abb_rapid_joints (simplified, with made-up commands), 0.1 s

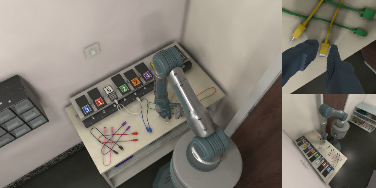R joints 3 57 125 -52 12 -82, 378 -57 841, -18 -16 -97, -73 -64 24, 20. Torso joints 346. Base. Camera -120 429 2403, 42 -24 -88, -55 -84 -3
MoveAbsJ [2.6,57.1,124.9,-51.9,12.4,-82.0], v10, fine, tool0;
g_MoveTo 20.1;
Set_torso [345.8];
Set_base [0.0,0.0,0.0];

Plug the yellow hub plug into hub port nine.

MoveAbsJ [2.0,59.4,124.5,-66.5,12.3,-67.7], v600, fine, tool0;
Set_base [-0.1,-0.1,0.0];
